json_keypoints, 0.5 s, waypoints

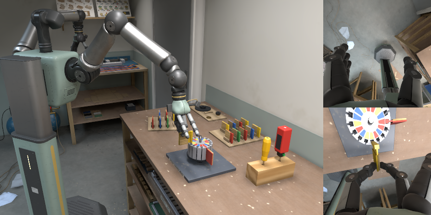R -9 -786 176, -14 -14 -98, -69 -69 20, 3, tips 0 -9 145, 23 104 128, 0 11 147, -23 104 128. L 606 239 375, 0 0 -100, 0 -100 0, 126, tips 0 76 145, 23 -74 147, 0 -74 147, -23 -74 147. Base. Camera -987 -1121 678, 86 38 -35, 40 -92 -1
{"right": {"points": [7.3, -769.1, 293.6, -1.1, -778.4, 173.7, -16.8, -794.2, 178.2], "thumb": [0.0, -9.2, 144.7], "index": [23.0, 103.7, 128.1], "middle": [0.0, 11.2, 146.7], "ring": [-23.0, 103.7, 128.1]}, "left": {"points": [606.2, 238.6, 495.1, 605.9, 165.7, 375.0, 605.9, 311.8, 375.2], "thumb": [0.0, 75.7, 144.9], "index": [23.0, -74.1, 146.5], "middle": [0.0, -74.1, 146.5], "ring": [-23.0, -74.1, 146.5]}, "base": [0.0, 0.0, 0.000]}

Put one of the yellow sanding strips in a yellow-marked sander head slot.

{"right": {"points": [10.1, -770.1, 284.1, 0.2, -781.4, 164.6, -13.5, -795.4, 168.7], "thumb": [0.0, 1.8, 139.1], "index": [23.0, 103.4, 128.4], "middle": [0.0, -3.0, 140.7], "ring": [-23.0, 103.4, 128.4]}, "left": {"points": [605.9, 238.8, 495.0, 605.8, 165.8, 375.0, 605.9, 311.9, 375.0]}}
